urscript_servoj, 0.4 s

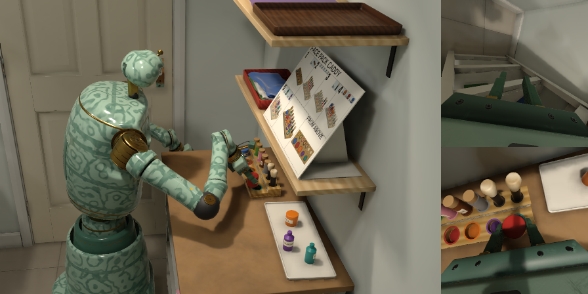R joints 75 32 -59 119 76 -122 -72, 587 -126 852, 62 2 -79, 1 -100 -2, 44. L joints -11 54 -14 127 28 -64 -24, 410 333 623, 56 0 -83, 83 0 56, 35. Torso joints 174. Base. Camera 154 -1751 1896, 16 86 -48, 99 -16 4
servoj([1.3014, 0.5563, -1.0333, 2.0819, 1.3308, -2.1321, -1.2652]) # right
rq_move(153) # right
servoj([-0.1847, 0.9432, -0.2469, 2.2229, 0.4899, -1.1111, -0.4249]) # left
rq_move(174) # left
set_torso([0.174])
set_base([0.000, 0.000, 0.0000])

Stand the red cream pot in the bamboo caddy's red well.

servoj([1.3497, 0.3410, -1.1101, 1.9622, 1.2962, -2.1424, -1.2650]) # right
rq_move(172) # right
servoj([-0.1854, 0.9438, -0.2465, 2.2232, 0.4899, -1.1103, -0.4250]) # left
